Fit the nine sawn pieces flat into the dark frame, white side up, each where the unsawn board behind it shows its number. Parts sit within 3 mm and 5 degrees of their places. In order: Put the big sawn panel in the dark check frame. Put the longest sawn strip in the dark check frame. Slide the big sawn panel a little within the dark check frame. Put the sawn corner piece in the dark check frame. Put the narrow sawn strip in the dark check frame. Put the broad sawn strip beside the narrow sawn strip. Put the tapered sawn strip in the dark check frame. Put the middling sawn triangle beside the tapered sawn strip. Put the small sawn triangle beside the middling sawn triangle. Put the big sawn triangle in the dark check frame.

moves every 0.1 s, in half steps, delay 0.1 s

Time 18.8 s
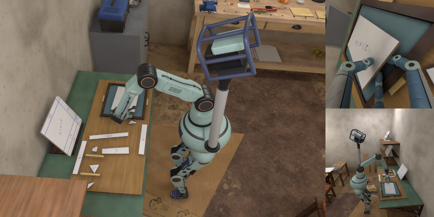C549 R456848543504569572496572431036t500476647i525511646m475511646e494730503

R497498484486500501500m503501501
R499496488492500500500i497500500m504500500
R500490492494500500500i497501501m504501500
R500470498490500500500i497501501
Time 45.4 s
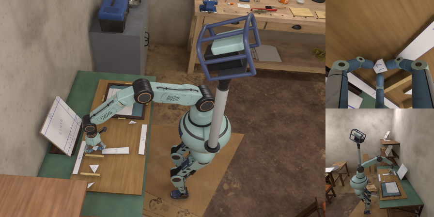C549 R418854471500600500527500404031t500476632i521512632m480512632e489746491

hold
hold
Rt500505500i496498500m504497500
hold
Rt500504500i496498500m504497500
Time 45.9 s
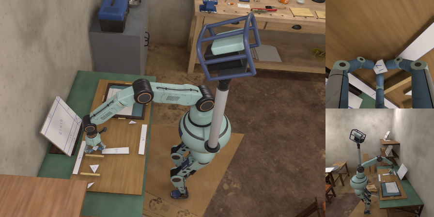C549 R418854471500600500527500404027t500479632i519511632m482511632e489746491

Rt500499500i499500500m500499500
Rt500501499i497498498m503498498
Rt500502498i496497497m505497496
R500498500t500503498i496497498
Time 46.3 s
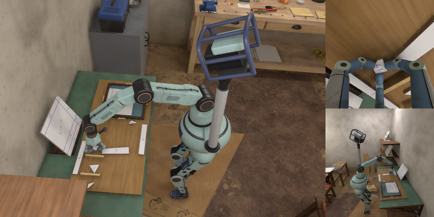C549 R418854471500600500527500404024t500480632i517510632m483510633e489745491

R500494500t500504498i495497498m505496497
R500488504i495497497m505496497
R500478508
R503470526500498500500t500505498
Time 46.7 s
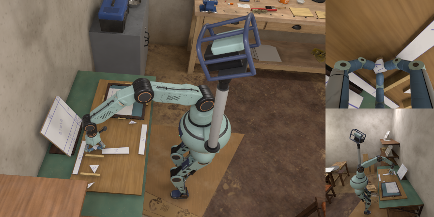C549 R418852472500600500527500404024t500479632i517510632m483510632e489744491

R508468550500496498500
R511470578500494498500
R512474602500494500500
R515480617500492500500
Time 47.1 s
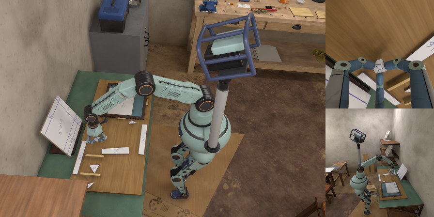C549 R420845488500600500531500405024t500479633i517510632m483510632e492735500

R515484625500490500500
R516488629500490500500
R518492631502492500500
R518494629502492500500
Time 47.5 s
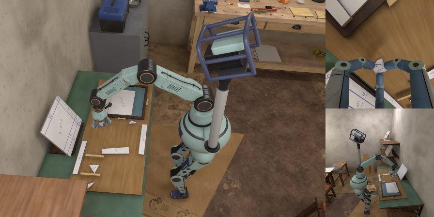C549 R423842512500600499537499407024t500479633i517510632m483510632e493730511

R518496631502492500500t500505497
R518498631500492498500i496496497
R516500631500490498500m505495497
R516502631502490500500
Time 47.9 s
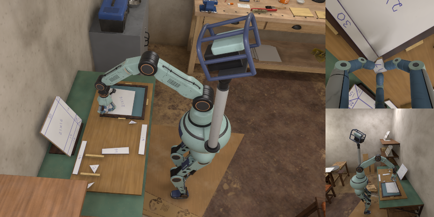C549 R427841541500600499542499409024t500479633i517510632m483510632e495728525

R518504631502492500500
R518504627502492500500
R518506631502490500500i495496497
R518510627502490500500t500506496i494496496m505494496
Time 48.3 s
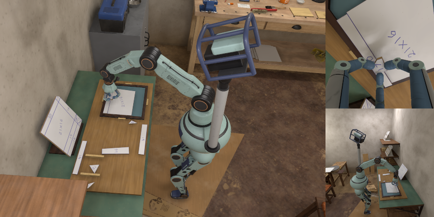C549 R431842569500600499549499413024t500479633i517510632m483510632e497731539

R515512621500492500500
R515514609500494500500t500507496i494495496m506494496
R512514590502494502500
R507516566502496502500
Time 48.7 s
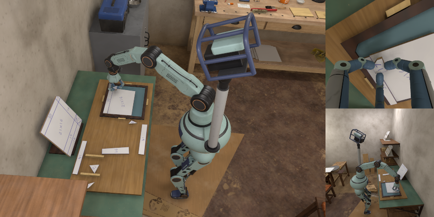C549 R435845595500600499554499416024t500479633i517510632m483510632e499740553

R506516542502498500500
R503514522
R500506508
hold
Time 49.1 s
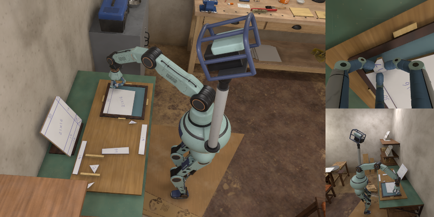C549 R436848603500600500555500417024t500479633i517510632m483510633e499746559

hold
hold
R500506498504496500500
R498512498508494500500
R500512498
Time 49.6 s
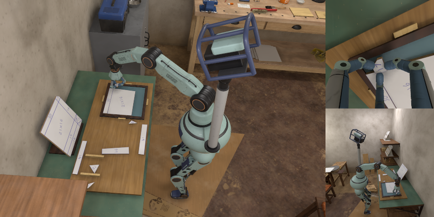C549 R436848603500600501556501417024t500479633i517510632m483510633e499745559

R500512498500500498500
R500510500496500496500
R498508500496500496500
R484504503
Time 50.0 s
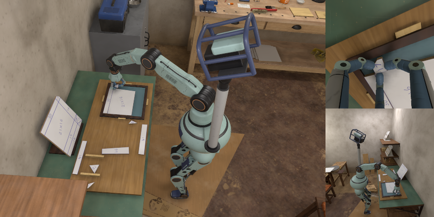C549 R435851603502600502557500418024t500479633i517510632m483510633e498749559

R468502503498500498500
R464500504
R468500503
R478500501
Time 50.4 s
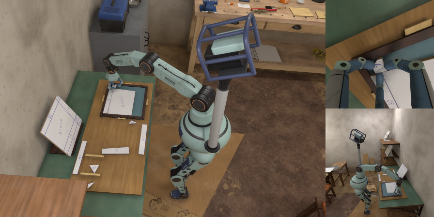C549 R430851603503600501557499418024t500479633i517510632m483510633e496756559

R486502501
hold
hold
hold
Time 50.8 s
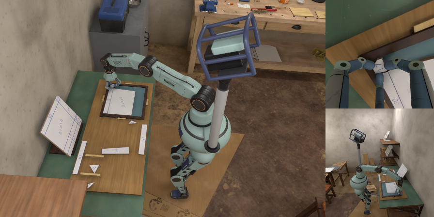C549 R427851604503600501557499418024t500479633i517510632m483510633e495762559

R500498500t500504498i497497498m503496498
Rt500501500i499500500m501500500
R500496500t500498500i502501500m498501500
R500492500t500495500i504502500m496502500
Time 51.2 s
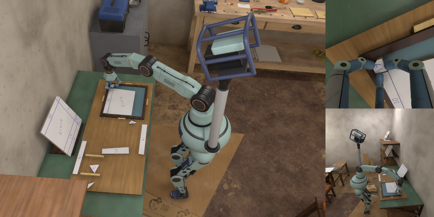C549 R427851604503600501557499418024t500479633i517510632m483510633e495761559

R500480498t500489500i509505500m490505500
R500472492i509505500m491505500
R499468468502494502500
R497466438504488502500
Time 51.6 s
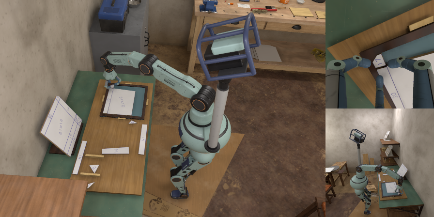C549 R427847602503600501558499418044t500469633i525514632m474515633e495758559

R496470408506484500500
R495480386506480500500
R493488374506476500500
R494494370508474498500
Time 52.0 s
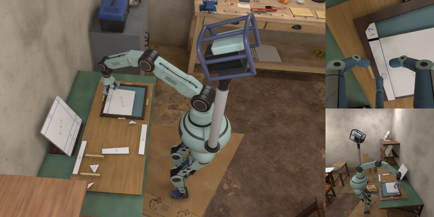C549 R426841581501600506568503427047t500468633i527515632m473515633e495741547

R494502370508476498500
R495508378506478500500
R495514396504482500500
R496516418504486498500
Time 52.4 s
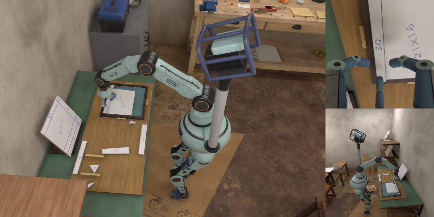C549 R424843552500599512581507441047t500468633i527515632m473516633e494732528

R498518444502490498500
R499518468500494500500
R499510486500496500500
hold
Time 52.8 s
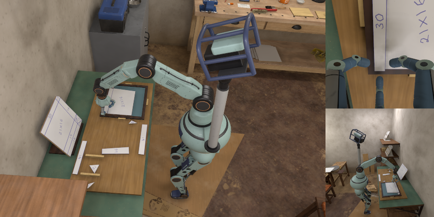C549 R424846544501599514584507446047t500468633i527515632m473516633e493732524

R500500500
hold
R500502500
R500514500
R500526500
R500526502
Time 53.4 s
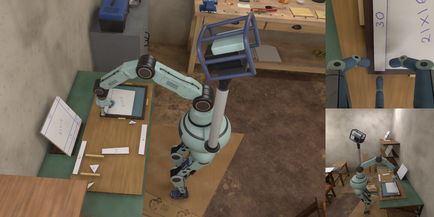C549 R424848543501599513584507446047t500468633i527515632m473516633e492734524

R500518502
R500510506
R500504510
R501500512
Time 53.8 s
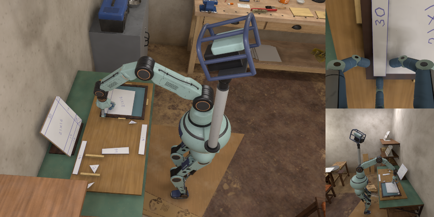C549 R424851544501599514584507446047t500468633i527515632m473516633e491736524

R502500510
hold
R500500500
hold
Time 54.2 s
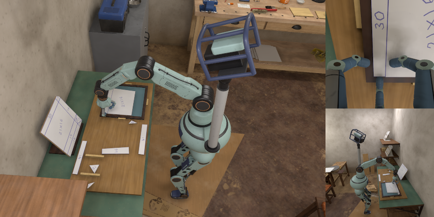C549 R424851546501599513584507446047t500468633i527515632m473516633e491736525

hold
R500500494t500499501i501501501m499501501
R500498490
R500486490500502500500i501501501
R498474494500504500500
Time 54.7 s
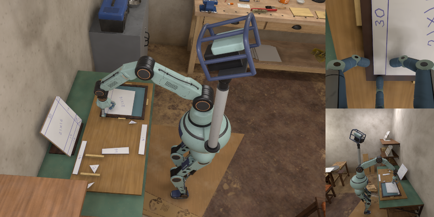C549 R424851544501599513584507446049t500467634i528516633m472516633e491736525

R495462486500514508500
R491454472499528518500
R484452455495542532500
R481458441490554542500
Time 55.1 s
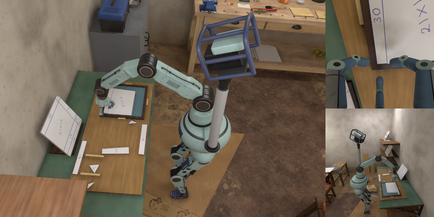C549 R421841538490599513570517430049t500467634i528516633m472516634e496726521

R477466431482562545500
R475474423476566541500
R473480421467570533500
R470486419461570526500
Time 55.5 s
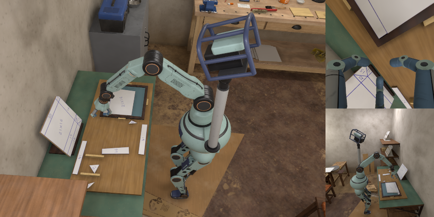C549 R416835524467594509529519406049t500467634i528516633m472516634e501719516

R468492417457572514500
R466498415456572504500
R464504415458572490500
R464510417461572478500
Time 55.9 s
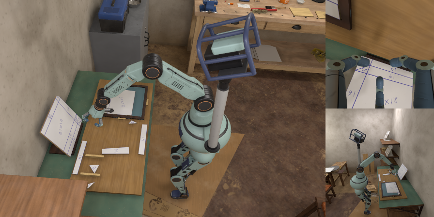C549 R408834504464593499468487406049t500467634i528516633m472516634e498722508

R466514419467572469500
R467518423474568463500
R469522433482560463500
R474524447490550464500
